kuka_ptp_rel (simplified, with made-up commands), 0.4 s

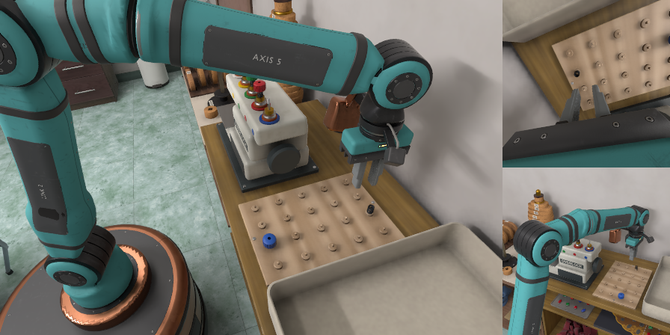R joints 31 13 93 0 75 -101, 677 -364 92, -1 1 -100, -94 33 1, 23. Camera 300 -634 530, 32 67 -67, 87 -49 -8

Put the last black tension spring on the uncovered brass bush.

PTP_REL {A1 0.53, A2 1.66, A3 1.08, A4 -0.01, A5 -2.79, A6 -0.53}
